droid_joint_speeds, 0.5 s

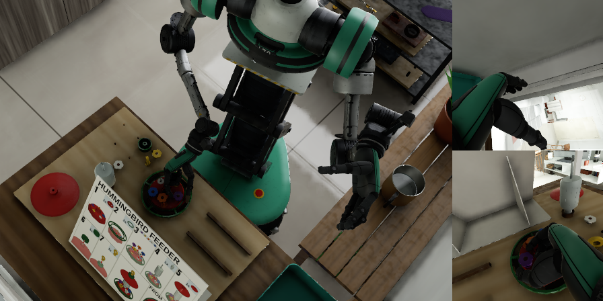R joints 5 21 -46 104 -34 -63 131, 468 -55 81, 58 46 -67, 61 -79 -2, 22, tips 15 21 124, 14 73 126, 7 44 74, -10 40 66, -21 39 60. L joints 51 23 12 121 24 -88 110, 530 322 673, 83 -55 10, -55 -78 31, 96, tips 15 12 123, 21 -106 124, 4 -106 125, -13 -107 122, -28 -104 102. Torso joints 377. Base. Camera 1011 223 1628, -43 -13 -89, -47 88 10

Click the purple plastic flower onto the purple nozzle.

[-0.01, -0.05, -0.01, -0.10, -0.11, -0.01, 0.08, 0.77, 0.000, 0.000, 0.000, 0.002, -0.002, 0.001, 0.000, 0.000, 0.000, 0.000, 0.000, 0.000, 0.000, 0.000, 0.000, 0.00, 0.00, 0.00, 0.00, 0.00, 0.00, 0.00, 0.00, 0.000, 0.000, 0.000, 0.000, 0.000, 0.000, 0.000, 0.000, 0.000, 0.000, 0.000, 0.000, 0.000, 0.000, 0.000, 0.000, 0.000, 0.000, 0.000]
